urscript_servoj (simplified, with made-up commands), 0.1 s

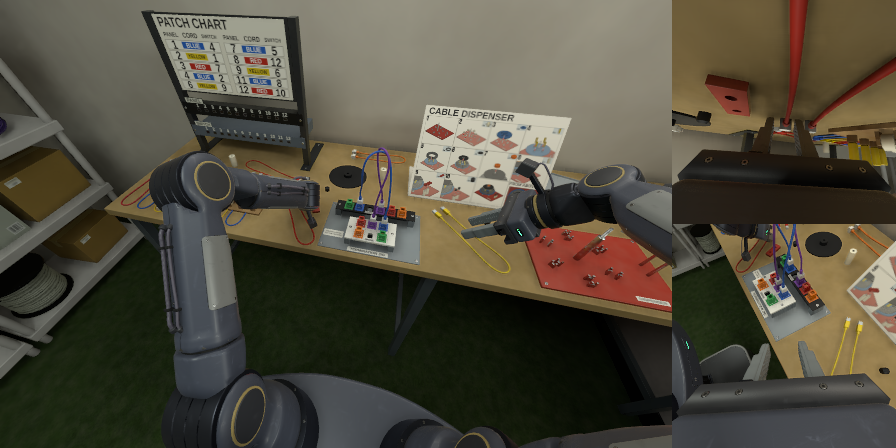R joints 24 12 20 94 16 61 -79, 486 -196 179, 27 59 -76, 91 -42 0, 40. L joints 4 45 7 88 -101 43 -74, 672 300 16, 64 42 -64, -56 83 -1, 28. Torso joints 441. Base. Camera 51 17 594, 66 15 -73, 22 -97 0
right: servoj([0.4103, 0.2041, 0.3470, 1.6471, 0.2850, 1.0572, -1.3787])
right: rq_move(163)
left: servoj([0.0718, 0.7833, 0.1258, 1.5340, -1.7620, 0.7459, -1.2983])
left: rq_move(190)
set_torso([0.441])
set_base([0.000, 0.000, 0.0000])

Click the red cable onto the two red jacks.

left: servoj([0.0726, 0.7825, 0.1255, 1.5338, -1.7601, 0.7451, -1.3013])
left: rq_move(255)
